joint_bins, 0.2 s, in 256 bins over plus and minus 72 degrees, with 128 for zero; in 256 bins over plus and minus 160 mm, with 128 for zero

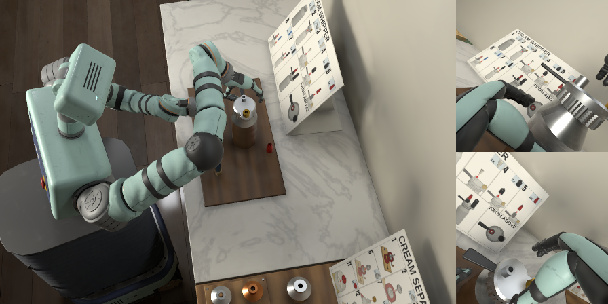R joints 133 39 -91 89 122 -114 141, 572 -27 251, 0 -1 -100, 87 -49 1, 81, tips 12 -11 103, 18 90 104, 4 90 106. L joints 36 19 -34 123 -5 -65 148, 553 7 137, 58 -81 -9, -81 -58 0, 81, tips 11 12 102, 18 -81 107, 4 -84 107. Torso joints 144. Base. Camera 235 -810 1469, 16 45 -88, 92 -38 -3

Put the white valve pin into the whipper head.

128 128 128 128 128 128 128 255 128 128 128 128 128 128 128 128 128 124 132 130 135 131 127 127 253 129 127 128 128 126 127 128 126 127 128 128 128 128
